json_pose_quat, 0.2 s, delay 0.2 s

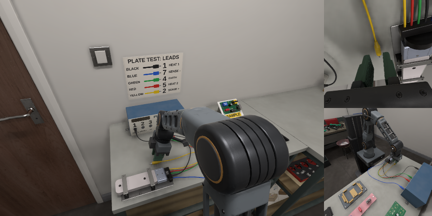R 436 67 55, -1 23 -97, -100 1 1, 22. Base. Camera 26 146 586, 80 -19 -56, -24 -97 0
{"arm": {"position": [0.436, 0.067, 0.055], "rotation": [0.080, -0.700, 0.705, 0.085], "gripper": 0.022}, "base": [0.000, 0.000, 0.000]}

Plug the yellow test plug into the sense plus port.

{"arm": {"position": [0.436, 0.067, 0.051], "rotation": [0.079, -0.700, 0.704, 0.083]}}
